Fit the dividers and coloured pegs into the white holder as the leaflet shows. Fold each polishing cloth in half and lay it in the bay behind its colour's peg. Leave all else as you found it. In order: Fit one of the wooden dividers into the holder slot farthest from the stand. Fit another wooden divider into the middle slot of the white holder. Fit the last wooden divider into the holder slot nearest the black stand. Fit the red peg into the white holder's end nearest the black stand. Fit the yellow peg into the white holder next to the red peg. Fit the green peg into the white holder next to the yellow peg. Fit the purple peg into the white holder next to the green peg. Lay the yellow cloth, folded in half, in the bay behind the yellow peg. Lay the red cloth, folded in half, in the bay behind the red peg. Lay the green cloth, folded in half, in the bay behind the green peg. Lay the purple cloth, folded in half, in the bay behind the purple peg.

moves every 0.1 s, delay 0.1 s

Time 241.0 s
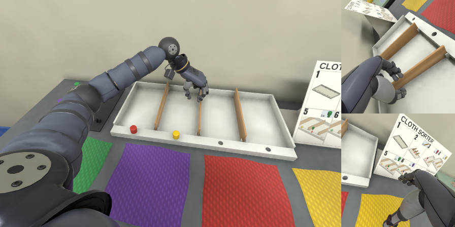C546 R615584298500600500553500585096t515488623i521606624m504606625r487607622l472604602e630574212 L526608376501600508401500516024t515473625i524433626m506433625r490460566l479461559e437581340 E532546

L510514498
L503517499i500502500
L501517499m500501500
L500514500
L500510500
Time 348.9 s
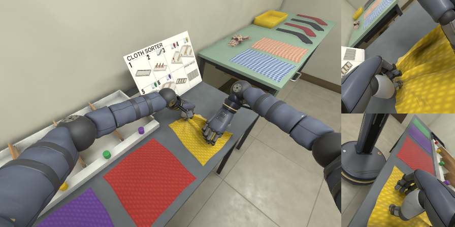C547 R548643346499600498427498432037t515521624i521573625m504573625r487574622l472576609e599586298 L519648377501600501426502432000t516453621i523442625m504445624r487448622l472446609e439586311 E500547

R501504501500501500500 Li496525488
R501508502500503500500 Ll500501500
R500509501500503500500 Lt505467479r500501500
R500507500
R500505500
R500504500
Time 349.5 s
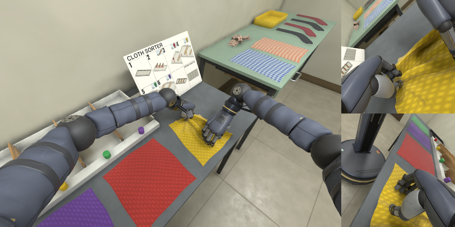C547 R548646346499600498424498435037t515521624i521573625m504573625r487574622l472576609e599588297 L519648377501600501426502432000t516453621i523442626m505445624r487449622l472447609e439586311 E500547

hold
hold
Rt500501500i500498500m500499500r500498500l500498500
Rt500504500i500497500r500494500l500494500
Rt500500501i500499500r500497500l500498500
Rt501505500i500497500m500499500r500495500l500495500
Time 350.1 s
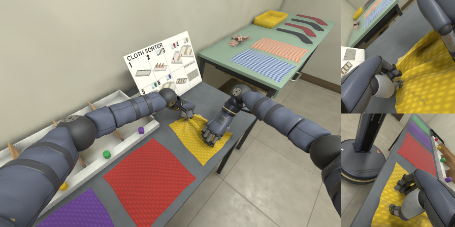C547 R548647346499600498424498435035t515522624i521572625m504573625r487572622l472574609e599588297 L519648377501600501426502432000t516452621i523442626m505445625r487449622l472447609e439586311 E500547

Rt500499500i500499500r500499500l500499500
Rt500503499i500498499r500497500l500496500
Rt501511498i500494499m500497500r500497500l500497500
Rt500503500i500497500m500496500r500499500l500499500
Rt500499500i500501500m500498500
Rt501512497i500494499m500496499r500498500l500497500
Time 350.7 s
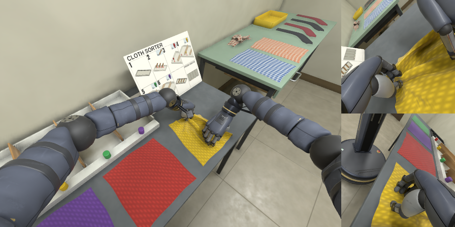C547 R548647346499600498424498435022t516531623i521566625m504570625r487566622l472568609e599588297 L519648377501600501426502432000t516452621i523442626m505445625r487449622l472447609e439586311 E500547

Rt503526491i499486496m500493498r500497500
Rt505538482i499479493m500489496
Rt503526487m500491497r500497500l501497500
Rt498480507i501508503m500503502r500501500l501502500
Rr500502500
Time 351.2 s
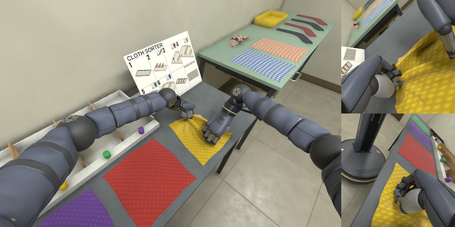C547 R548647346499600498424498435000t517552616i520558623m504559622r487563622l472565609e599588297 L519648377501600501426502432000t516452621i523442626m505445625r487449622l472447609e439586311 E500547

Ri501506502m500506503
hold
hold
Rt500499500
L500500500
